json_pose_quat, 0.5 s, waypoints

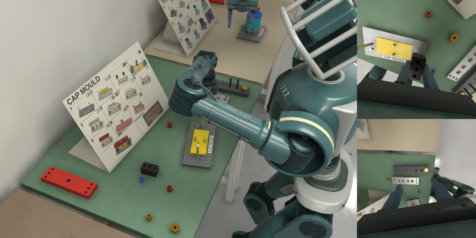R 379 -380 301, 0 0 -100, -97 -25 0, 70. L 398 -52 121, -1 0 -100, 25 -97 0, 29. Base. Camera 61 967 1046, 29 -68 -68, -92 -40 1
{"right": {"position": [0.379, -0.380, 0.301], "rotation": [0.001, 0.792, -0.610, -0.001], "gripper": 0.070}, "left": {"position": [0.398, -0.052, 0.121], "rotation": [0.001, 0.992, 0.126, -0.005], "gripper": 0.029}, "base": [0.000, 0.000, 0.000]}

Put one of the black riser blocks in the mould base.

{"right": {"position": [0.379, -0.381, 0.301]}, "left": {"position": [0.398, -0.052, 0.096], "rotation": [0.001, 0.992, 0.126, -0.004], "gripper": 0.000}}
